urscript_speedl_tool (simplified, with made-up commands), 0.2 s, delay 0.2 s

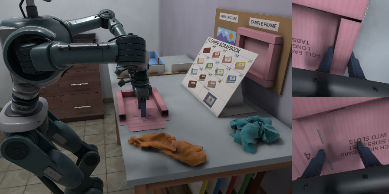R -28 489 948, 0 100 0, -18 0 98, 70. L -66 488 1142, 1 100 3, -17 -3 99, 30. Base. Camera 503, -1 41 91, 100 2 0

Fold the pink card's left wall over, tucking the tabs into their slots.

right: speedl(in_tool([0.005, -0.052, -0.087, -0.03, 0.00, 0.01]), a=5)
right: rq_move(94)
left: speedl(in_tool([-0.002, 0.006, -0.010, 0.08, 0.01, 0.00]), a=5)
left: rq_move(194)
set_base([0.000, 0.000, 0.00])
